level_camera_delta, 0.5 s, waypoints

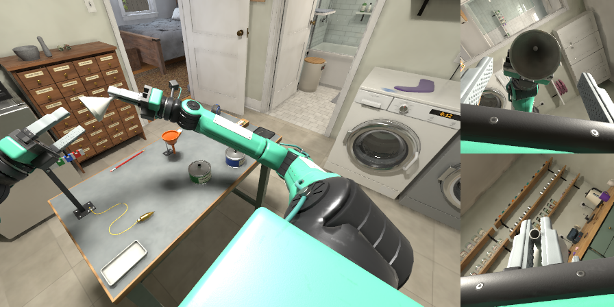R -313 223 505, -91 -39 -11, -38 73 57, 9. L -386 257 405, 57 -26 78, 35 -78 -52, 97. Camera 596, 0 66 75, 100 0 0

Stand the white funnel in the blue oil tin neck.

R500500500500500500491 L521489536500500500491
